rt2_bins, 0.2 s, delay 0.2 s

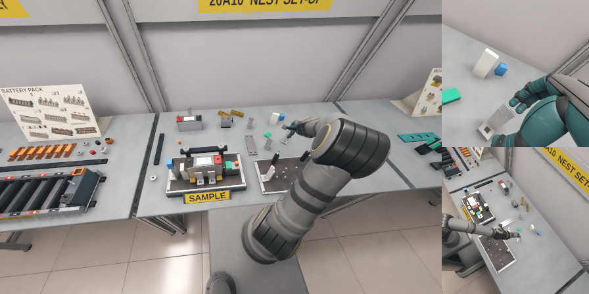R 496 -255 130, 18 7 -98, 83 -54 12, 42, tips 13 12 104, 18 67 105, 3 66 105. Base. Head -6 53. Camera 13 151 691, 60 -6 -80, -10 -100 0

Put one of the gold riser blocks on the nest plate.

0 158 148 127 134 117 124 123 128 128 128 128 128 128 128 128 128 128 128 128 128 128
